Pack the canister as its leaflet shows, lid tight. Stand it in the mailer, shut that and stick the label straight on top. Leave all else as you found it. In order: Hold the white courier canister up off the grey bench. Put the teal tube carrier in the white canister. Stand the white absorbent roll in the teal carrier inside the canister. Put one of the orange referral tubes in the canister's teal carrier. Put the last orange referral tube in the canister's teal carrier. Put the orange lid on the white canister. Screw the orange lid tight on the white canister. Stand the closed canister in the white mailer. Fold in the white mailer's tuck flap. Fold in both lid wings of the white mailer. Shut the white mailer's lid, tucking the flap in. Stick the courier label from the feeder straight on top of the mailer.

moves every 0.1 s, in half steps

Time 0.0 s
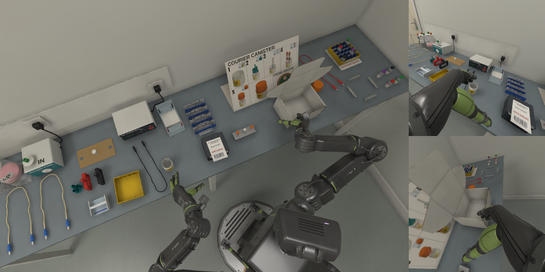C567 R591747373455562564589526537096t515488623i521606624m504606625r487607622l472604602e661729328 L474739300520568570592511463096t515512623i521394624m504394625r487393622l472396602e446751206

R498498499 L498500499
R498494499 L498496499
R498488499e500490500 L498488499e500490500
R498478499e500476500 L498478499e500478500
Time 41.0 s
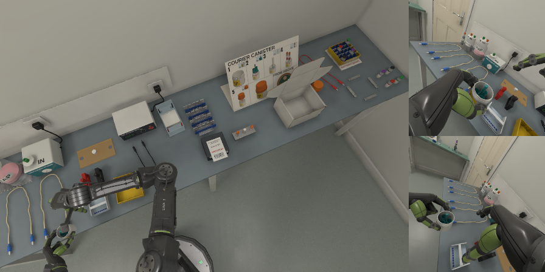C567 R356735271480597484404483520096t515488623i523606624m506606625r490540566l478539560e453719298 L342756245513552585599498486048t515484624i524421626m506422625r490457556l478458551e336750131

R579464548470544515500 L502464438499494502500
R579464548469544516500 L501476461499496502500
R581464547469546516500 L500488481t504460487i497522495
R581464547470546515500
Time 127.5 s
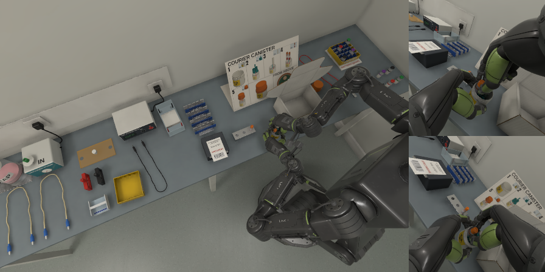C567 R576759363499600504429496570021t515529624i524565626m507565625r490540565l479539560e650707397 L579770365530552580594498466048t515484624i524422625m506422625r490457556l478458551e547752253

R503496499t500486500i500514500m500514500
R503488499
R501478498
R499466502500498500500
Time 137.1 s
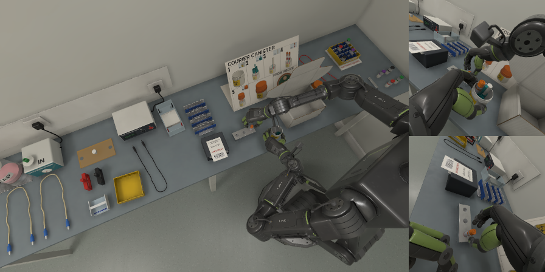C567 R550778379500600500401500511030t515524624i524569625m506569625r490540566l478539559e648716394 L579770365530552580594498466048t515484624i524422625m506422625r490457556l478458551e547752253

R503514499
hold
R503502499
R503498499
hold
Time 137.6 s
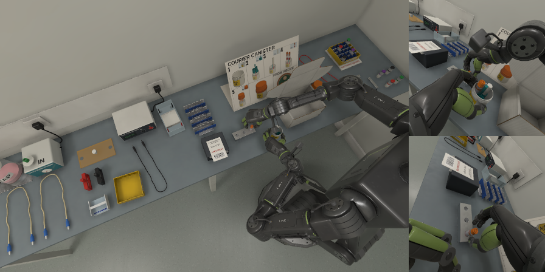C567 R550780379500600500401500511030t515524624i524569625m506569625r490540566l478539559e648717393 L579770365530552580594498466048t515484624i524422625m506422625r490457556l478458551e547752253

Rt500506500i500494500m500495500
Rt500512500i500488500m500489500
Rt500507500i500494500m500494500
Rt500505499i499498499m500498499r500500499
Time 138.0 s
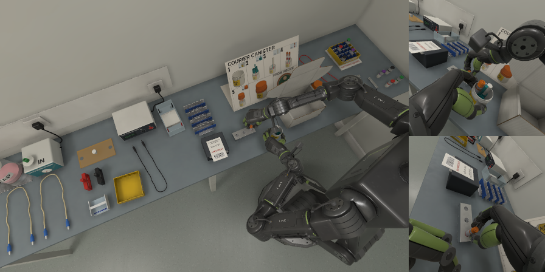C567 R550780379500600500401500511013t516533624i524561625m506561625r490540566l478539559e648717393 L579770365530552580594498466048t515484624i524422625m506422625r490457556l478458551e547752253

Rt500503500i500497500m500496500
Rt500502500i500497500m500498500
Rt500506498i499495499m500497499r500500498l501500498
Rt501510496i499495498m500497498r500500497
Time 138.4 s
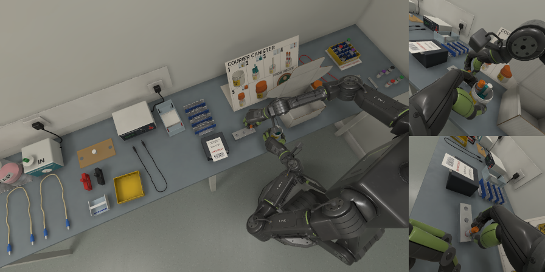C567 R550780379500600500401500511009t515535624i524559626m506558624r491540564l479539558e648717393 L579770365530552580594498466048t515484624i524422625m506422625r490457556l478458551e547752253

Ri499495498l501501497
Rt502509497i499493498m500497499r500500497
Rt502507498r499500497l500500498
Ri498492498l500500498
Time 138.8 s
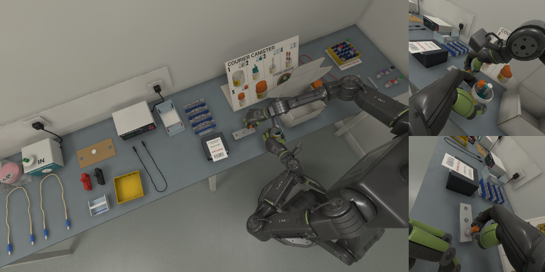C567 R550780379500600500401500511006t515536623i524560626m506556623r490540561l479540555e648717393 L579770365530552580594498466048t515484624i524422625m506422625r490457556l478458551e547752253

Rt502508498m500499500r500500497l500500498
R503496499
R503490499i499492497r500501497l500501498
R503480499
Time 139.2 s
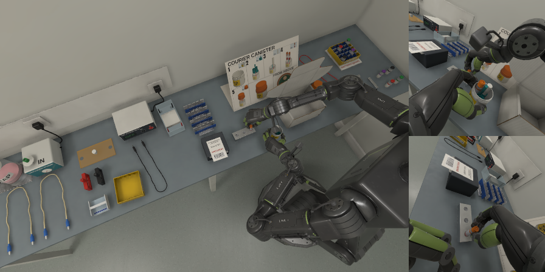C567 R550779379500600500401500511006t514536623i524559626m506556624r490541558l478541553e648717393 L579770365530552580594498466048t515484624i524422625m506422625r490457556l478458551e547752253

R503464499502496501500
R503448499501488503500t503509498i498492498m500499500r500501499l500501498
R505430499498478503500
R511420493497466505500e516458519
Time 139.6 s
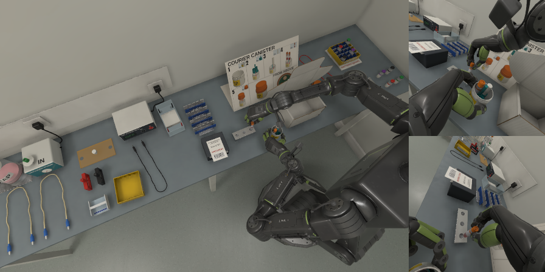C567 R551767378498600500400498499006t515536624i524560626m506556624r490542556l478542551e649712396 L579770365530552580594498466048t515484624i524422625m506422625r490457556l478458551e547752253

R521412489499454506500t503510497i498490497m500498500r499501499
R533410485500446504500
R544414478498442503500
R553422471497442501500
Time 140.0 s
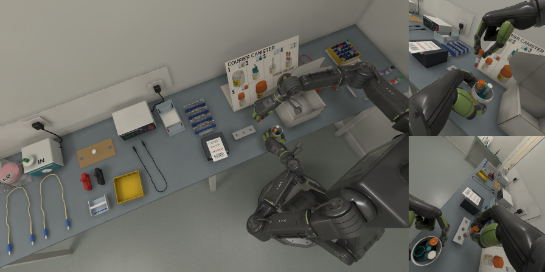C567 R558748375494600498409494459006t515536624i524559626m506555624r489542556l478542551e655704400 L579770365530552580594498466048t515484624i524422625m506422625r490457556l478458551e547752253

R561432469497442498500
R565444467498440496500
R565462467499440497500
R564478468499442497500
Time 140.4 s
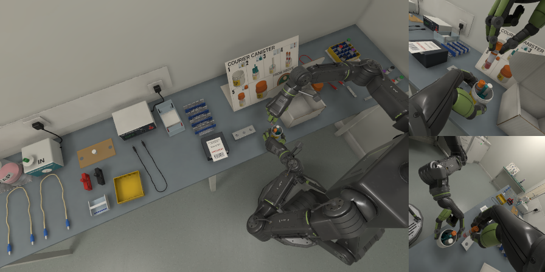C567 R572737368496600496435494424006t515536624i524559626m506555624r489542556l478542551e659702402 L579770365530552580594498466048t515484624i524422625m506422625r490457556l478458551e547752253

R555496470499446497500e498506499
R544510473501452498500e497506498
R531516479501466498500t504510497i498490496m500499499r500501500
R520514486501478498500
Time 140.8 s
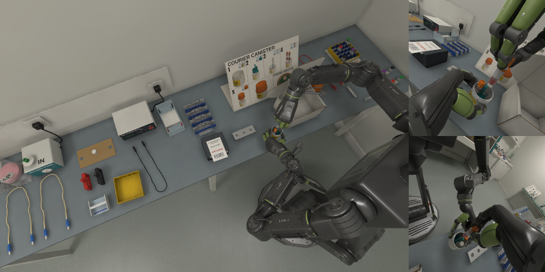C567 R580740363497600496462495408006t515536624i524559626m506555624r490543556l478542551e659704402 L579770365530552580594498466048t515484624i524422625m506422625r490457556l478458551e547752253

R511506493501488498500
hold
hold
hold
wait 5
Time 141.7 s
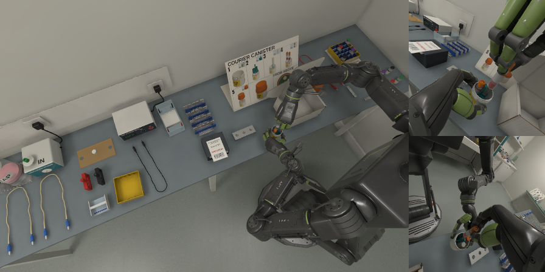C567 R581740362498600496465496406006t515536624i524559626m506555624r490543556l478542551e659704402 L579770365530552580594498466048t515484624i524422625m506422625r490457556l478458551e547752253

R502502501498500499500
R502510504494500499500
R502522504494500499500
R502530504497500498500
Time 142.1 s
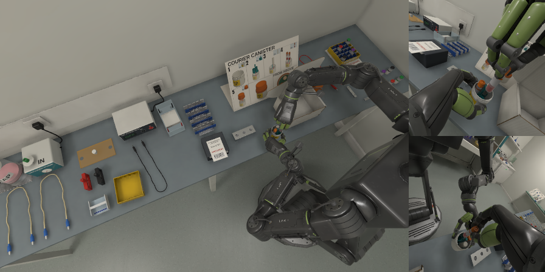C567 R581744363500600493465493407006t515536624i524559626m506555624r490543556l478542551e659707401 L579770365530552580594498466048t515484624i524422625m506422625r490457556l478458551e547752253

R501526503
R503520499
R503510499
R503502499
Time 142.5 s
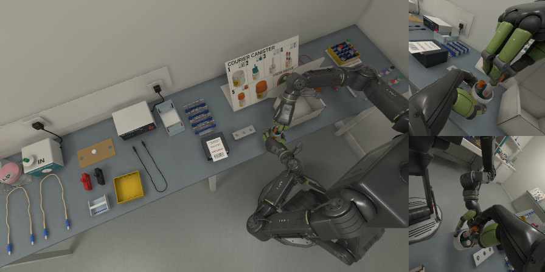C567 R581748364500600493465493407006t515536624i524559626m506555624r490543556l478542551e659709401 L579770365530552580594498466048t515484624i524422625m506422625r490457556l478458551e547752253

hold
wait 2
R501500498
R502504497
R504508498
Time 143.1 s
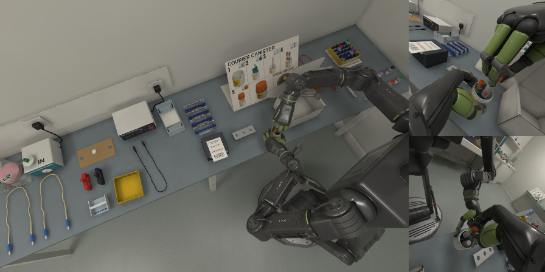C567 R581749363500600493465493407006t515536624i524559626m506555624r490543556l478542551e659710401 L579770365530552580594498466048t515484624i524422625m506422625r490457556l478458551e547752253

R504510498
R503510499
R503510499t505510497i498489496
R503508499
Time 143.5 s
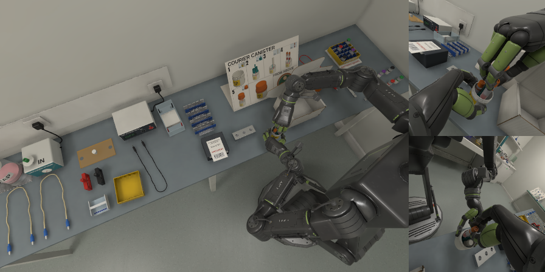C567 R581751363500600493465493407006t516536624i524559626m506555624r490543556l478542551e659711401 L579770365530552580594498466048t515484624i524422625m506422625r490457556l478458551e547752253

R503508499
R501506498
R501506498
R503504499
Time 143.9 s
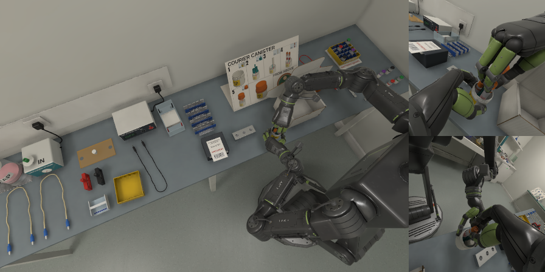C567 R581753363500600493465493407006t517536624i524559626m506554623r490543556l478542551e659712400 L579770365530552580594498466048t515484624i524422625m506422625r490457556l478458551e547752253

R503504499t503510497
R503504499
R501506498
R501508498
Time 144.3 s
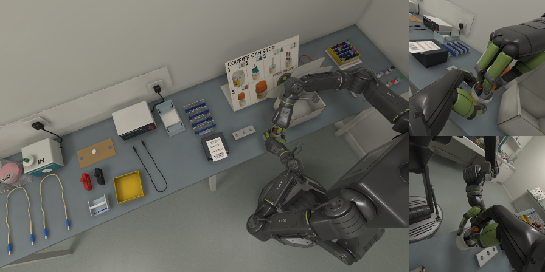C567 R581755363500600493465493407006t517536624i524559626m506554623r490543556l478542551e659713400 L579770365530552580594498466048t515484624i524422625m506422625r490457556l478458551e547752253

R503510499
R503510499
R503510499
R503498499 L503498499
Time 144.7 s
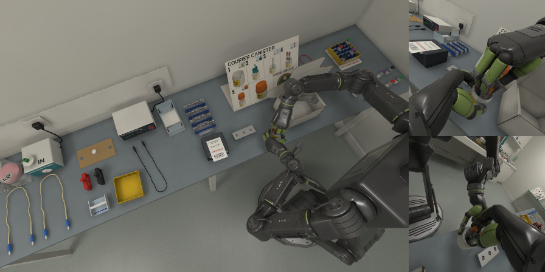C567 R581757363500600493464493407006t517536624i524559626m506554623r490543556l478542551e660714400 L579770365530552580594498466048t515484624i524422625m506422625r490457556l478458551e547752253

hold
hold
L501498498
hold
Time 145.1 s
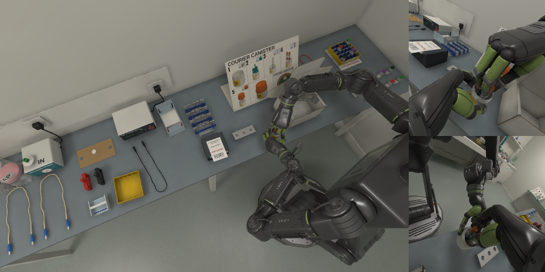C567 R581756363500600493464493407006t517536624i524559626m506554623r490543556l478542551e659714400 L579770365530552580594498466048t515484624i524422625m506422625r490457556l478458551e548752253

hold
Rt502509497
Rt501504499i499495499
Rt501500500i500501500
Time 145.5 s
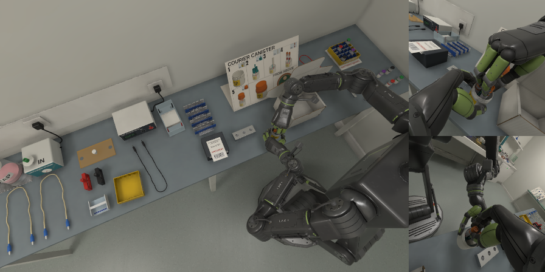C567 R581756363500600493464493407007t516535624i525560626m506554623r490543556l478542551e659714400 L579770365530552580594498466048t515484624i524422625m506422625r490457556l478458551e548752253

Rt501498500i500502500m500503500
Rt500496500i500504500m500505500
Rt499493500i499506500m500508501r500498502l500499502
Rt499495500i499504500m500507502r500497504l500499503
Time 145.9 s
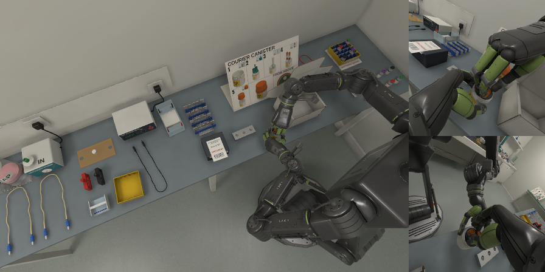C567 R581756363500600493464493407018t516530624i524565626m506561624r490542557l478541552e659714400 L579770365530552580594498466048t515484624i524422625m506422625r490457556l478458551e547752253

Rm500506502r500498507l501498506
Ri500500499l501499504
Rt499500500r500500504l500500503
Rl500500502
Rr500500502
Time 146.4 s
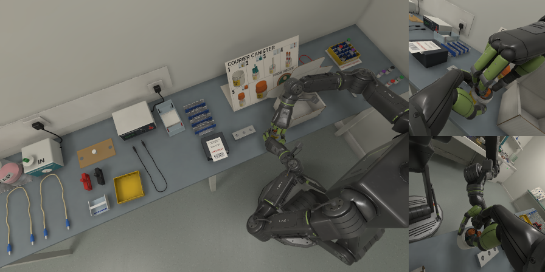C567 R581756363500600493464493407022t515528624i524566625m506565625r490540564l478540558e659714400 L579770365530552580594498466048t515484624i524422625m506422625r490457556l478458551e547752253

Rr500500502
Rt500499500i500501500m500502500l501500501
R501496498t500487500i500513500m500514500
R503494499t500475500i500524500m500525500
R503486499t500472500i500527500m500527500l500499501
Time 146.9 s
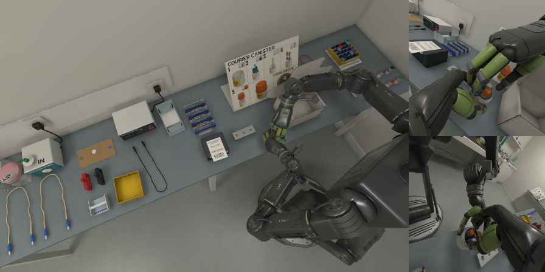C567 R581756363500600493464493407058t515511625i524584626m506584626r490540566l479540559e659714400 L579770365530552580594498466048t515484624i524422625m506422625r490457556l478458551e548752253

R503474499
R511460502500502500500
R523448505500504500500
R547446512502508501500
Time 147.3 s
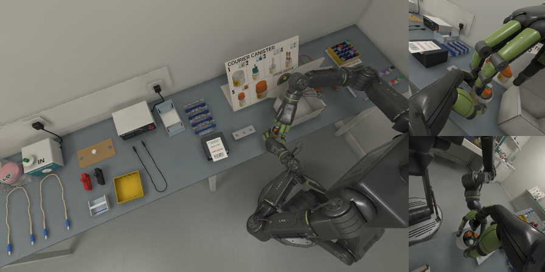C567 R584746364500600493462493408084t515497625i524596625m506596626r490540566l478539560e662710402 L579770365530552580594498466048t515484624i524422625m506422625r490457556l478458551e548752253

R572450520505512503500
R593462531504516505500e604476526
R605478538502516504500
R610494546503512502500
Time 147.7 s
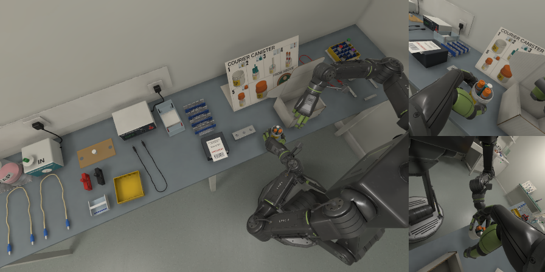C567 R605740372496600497452495412084t515497625i524596625m506596626r490540566l478539560e684706407 L579770365530552580594498466048t515484624i524422625m506422625r490457556l478458551e547752253

R609506552503510502500
R604514556503510502500
R600518559503510502500
R599522560501508503500e609486468
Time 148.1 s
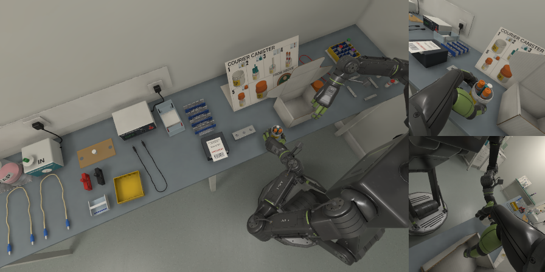C567 R627744385493600500446497416084t515497625i524596625m506596626r490540566l478539560e711706403 L579770365530552580594499466048t515484624i524422625m506422625r490457556l478458551e547752253

R598526562501508503500
R594528564502508501500
R592532568502508501500
R588534570502506501500
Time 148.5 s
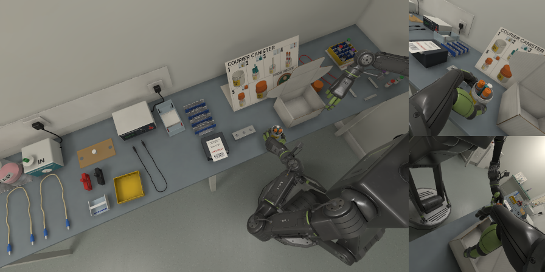C567 R648751401491600502441496419084t515497625i524596625m506596626r490540566l478539560e730703395 L579770365530552580594499466048t515484624i524422625m506422625r490457556l478458551e547752253

R586536571502506501500
R582538573500508500500
R577540577501508498500
R571544580501510498500
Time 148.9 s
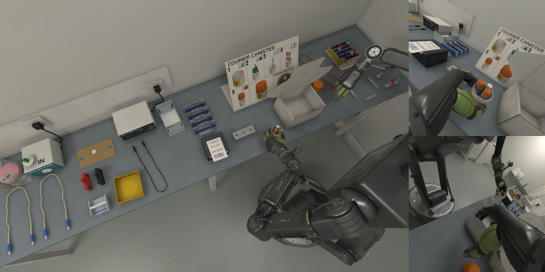C567 R666760418491600502436496423084t515497625i524596625m506596626r490540566l478539560e737702390 L580770365530552580594499466048t515484624i524422625m506422625r490457556l478458551e547752253

R562546582501510498500
R546548586500512496500e469516521
R524550592499514495500
R496546587498516492500
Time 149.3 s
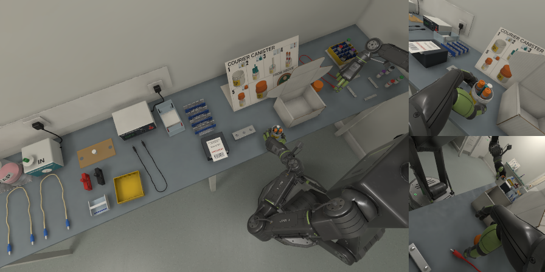C567 R675771438494600501429496430084t515497625i524596625m506596626r490540566l478539560e730706394 L580770365530552580594499466048t515484624i524422625m506422625r490457556l478458551e547752253

R473542572497516489500
R462528552499514490500
R461514530500510493500
R473504514
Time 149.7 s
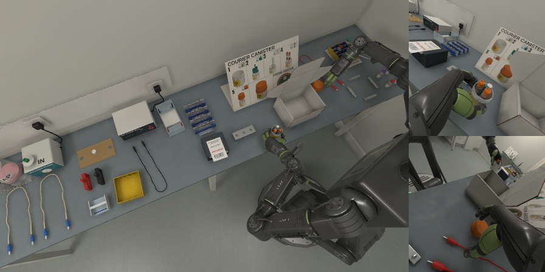C567 R668778448499600499422499437084t515497625i524596625m506596626r490540566l478539560e714712401 L579770365530552580594499466048t515484624i524422625m506422625r490457556l478458551e547752253

hold
hold
hold
hold
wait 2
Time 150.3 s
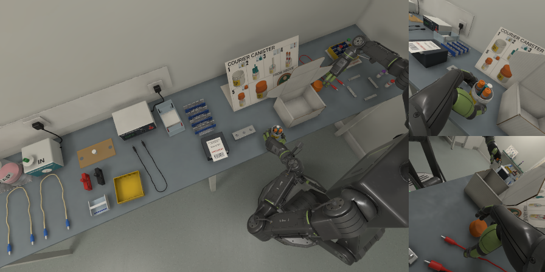C567 R668778449500600499422499437084t515497625i524596625m506596626r490540566l478539560e712713401 L580770365530552580594499466048t515484624i524422625m506422625r490457556l478458551e547752253

hold
R496496495
hold
hold
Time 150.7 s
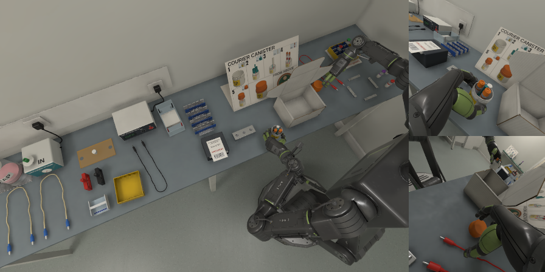C567 R667778448499600499422499437084t515497625i524596625m506596626r490540566l478539560e712713401 L579770365530552580594499466048t515484624i524422625m506422625r490457556l478458551e547752253

R499498497
hold
Rt500504500i500495500m500496500
R495498492
R488502488500502500500t500504500i500495500m500495500
R481506486501502498500t500504500i500497500m500496500
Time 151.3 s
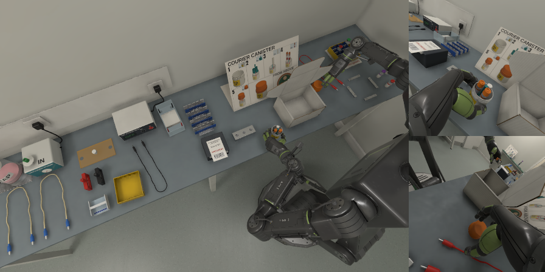C567 R665778447500600499422499438075t515501625i524591625m506591626r490540566l478539560e713713401 L579770365530552580594499466048t515484624i524422625m506422625r490457556l478458551e547752253

R474512482t500501500m500499500
R468518483t500505500i500496500m500498499r500500499l501501499
R467522489t500501500i500499500m500499500r501500500l501500500
R469522497t500505500i500498500m500496500r500500499l500500499
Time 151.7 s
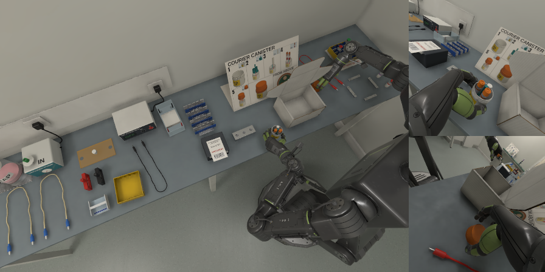C567 R659783445500600500422500438069t515505625i524588625m506589625r490540566l479539559e711715401 L579770365530552580594499466048t515484624i524422625m506422625r490457556l478458551e547752253

R472522504t500499500i500502500m500500501r500500501l500500501
R478516510t500499500m500501500
R484510511
R488504509
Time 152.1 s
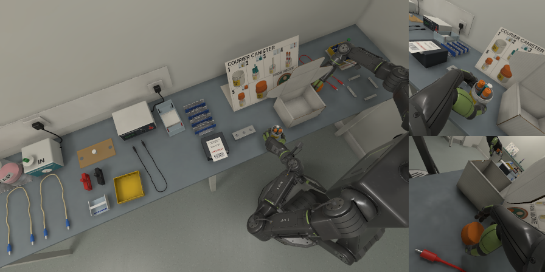C567 R654787447500600499422500438070t515505625i524589625m506589625r490540566l479539560e703718402 L579770365530552580594499466048t515484624i524422625m506422625r490457556l478458551e547752253

R492500505
hold
R499498497
R499498497
hold
Rt500503500i500495500m500495500
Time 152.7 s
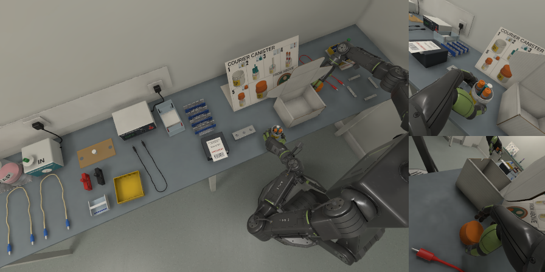C567 R653788448500600500422500438070t515505625i524589625m506589625r490540566l479539560e701718403 L580770365530552580594499466048t515484624i524422625m506422625r490457556l478458551e547752253

hold
Rt500504500i500495500m500495500
Rt500503500i500495500m500495500
Rt500503500i500495500m500495500
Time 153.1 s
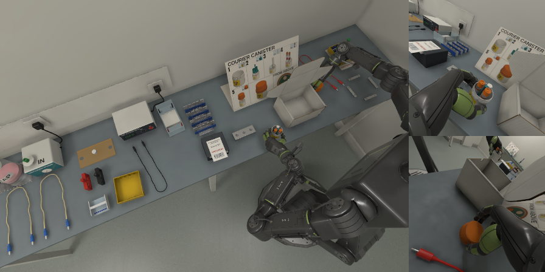C567 R653787448500600500422500438058t515509625i524582625m506582625r490540566l479539560e701718403 L579770365530552580594499466048t515484624i524422625m506422625r490457556l478458551e547752253

Rt500503500i500495500m500495500
Rt500504500i500495500m500495500
Rt500504500i500495500m500495500
Rt500502500i500499500m500498500
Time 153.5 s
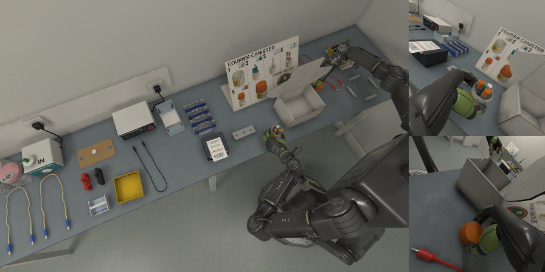C567 R653787448500600500422500438053t515510625i524578625m506577626r490540566l479539560e701718403 L579770365530552580594499466048t515484624i524422625m506422625r490457556l478458551e547752253

Rt501514498i499495499m500494498r500500498l500500498
Rt501526496i499489498m500490497r500500497
Rt502530494i499486498m500487496r500500497l501500497
Rt501528495r500500497
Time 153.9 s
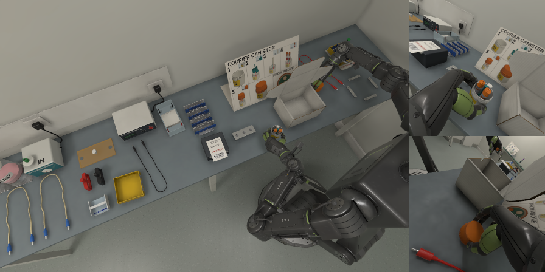C567 R653788448500600500422500438050t515513624i524577625m506577625r490540563l479539557e701718403 L579770365530552580594499466048t515484624i524422625m506422625r490457556l478458551e547752253

Rt502530494i498484497m500484496r500500497l501501497
Rr500500497
Rr500500497l500500498
Rm499485496r500500497l500500498
